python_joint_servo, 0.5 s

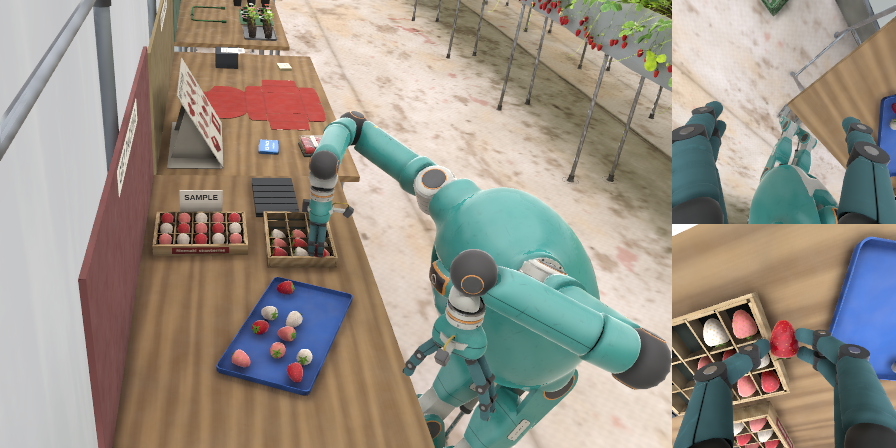R joints 89 95 -50 132 105 -91 -3, 377 -278 80, 0 0 -100, 42 91 0, 27, tips 0 -24 145, 12 20 147, -12 21 146. L joints 140 111 -87 111 -65 110 -21, 377 412 225, 0 -1 -100, 59 -81 0, 126, tips 0 75 145, 12 -74 147, -12 -74 147. Torso joints 394. Camera 905 1157 1027, -32 -81 -50, -94 32 8
right.servo_j([1.558, 1.653, -0.868, 2.303, 1.825, -1.595, -0.061])
right.gripper.move(0.027)
right.move_thumb(0.000, -0.024, 0.145)
right.move_index(0.012, 0.020, 0.147)
right.move_middle(-0.012, 0.021, 0.146)
left.servo_j([2.442, 1.936, -1.515, 1.934, -1.143, 1.912, -0.366])
left.gripper.move(0.126)
left.move_thumb(0.000, 0.075, 0.145)
left.move_index(0.012, -0.074, 0.147)
left.move_middle(-0.012, -0.074, 0.147)
torso.move(0.394)

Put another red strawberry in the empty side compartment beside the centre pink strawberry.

right.servo_j([1.414, 2.178, -0.995, 2.282, 1.947, -1.337, -0.628])
right.gripper.move(0.024)
right.move_thumb(0.000, -0.022, 0.144)
right.move_index(0.012, 0.018, 0.146)
right.move_middle(-0.012, 0.020, 0.146)
left.servo_j([2.441, 1.934, -1.516, 1.935, -1.144, 1.912, -0.366])
